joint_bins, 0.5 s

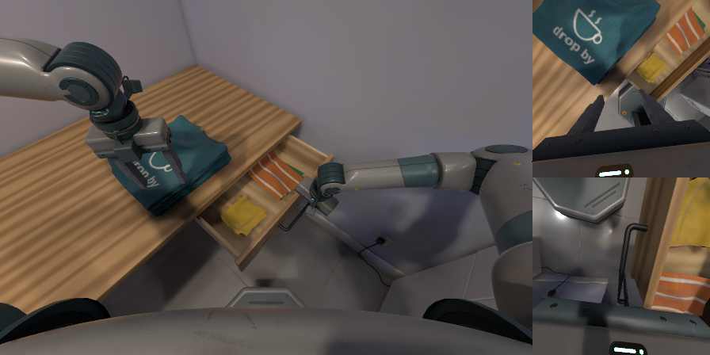R joints 65 40 -103 118 -128 66 -53, 473 -138 711, 11 14 -98, 63 75 18, 12. L joints 119 54 -118 139 98 -75 89, 412 252 1004, 0 0 -100, 17 -99 0, 81. Torso joints 711. Base. Head 0 55. Camera 126 0 1425, 57 0 -82, 0 -100 0

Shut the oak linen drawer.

133 105 131 103 141 128 123 0 128 128 128 128 129 128 128 162 127 128 128 128 128 128
